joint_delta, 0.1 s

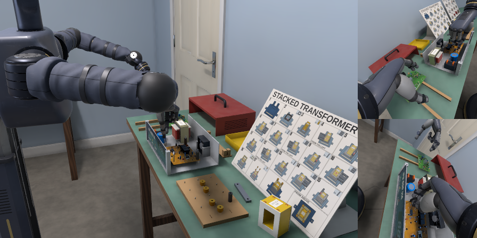R joints 87 33 -104 112 72 -40 15, 448 8 916, 0 0 -100, 34 94 0, 3, tips 15 36 124, 24 55 126, 7 54 126, -10 41 60, -22 40 54. L joints 96 84 -113 109 124 -33 -24, 467 299 952, -8 -39 -92, -86 50 -14, 86, tips 15 4 124, 24 -97 125, 6 -97 125, -10 -40 66, -22 -39 59. Torso joints 707. Base. Camera 244 -1076 1397, 22 90 -37, 97 -24 -2

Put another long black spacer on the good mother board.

R494507501504489510501497t500506499i499497499m500496498r500500500l500500501 L500500500500500500500501t500500500i500500500m500500500r500500500l500500500 B500500500
